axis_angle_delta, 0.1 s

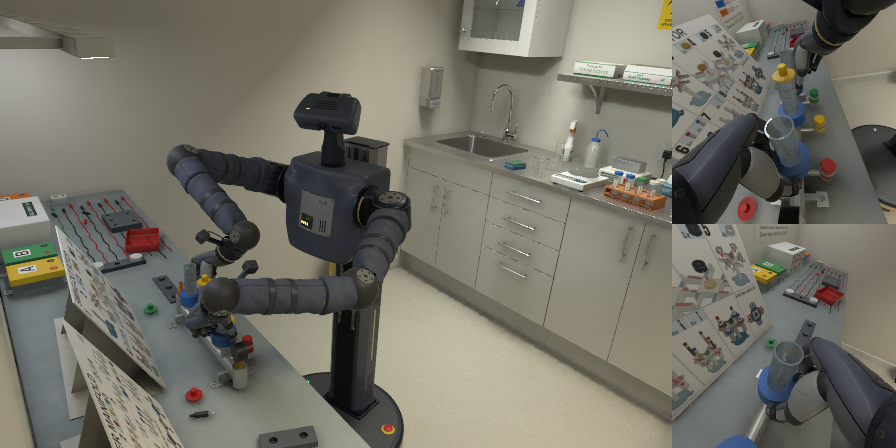R 499 -83 105, 40 -7 -91, -17 -98 0, 37, tips 15 11 125, 15 81 126, 6 44 74, -10 40 66, -21 39 59. L 570 110 106, -40 -3 -91, -7 100 0, 35, tips 15 -13 124, 15 -82 125, 7 -43 74, -10 -40 66, -21 -39 60. Base. Camera 1217 929 793, -73 -57 -38, -63 78 4

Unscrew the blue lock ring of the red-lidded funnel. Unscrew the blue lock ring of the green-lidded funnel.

right position: 0.0 0.0 0.0; rotation: 0.24 0.23 0.94 0.2; gripper: 3.5; thumb: 0.0 0.3 0.0; index: 0.0 -0.2 0.0; middle: 0.0 0.0 0.0; ring: 0.0 0.0 0.0; little: 0.0 0.0 0.0
left position: 0.0 0.0 0.0; rotation: 0.66 -0.02 0.75 0.2; gripper: 1.9; thumb: 0.1 -0.5 -0.1; index: 0.1 0.8 0.0; middle: 0.0 0.0 -0.1; ring: 0.0 0.0 0.0; little: 0.0 0.0 0.0
base: 0.0 0.0 0.0
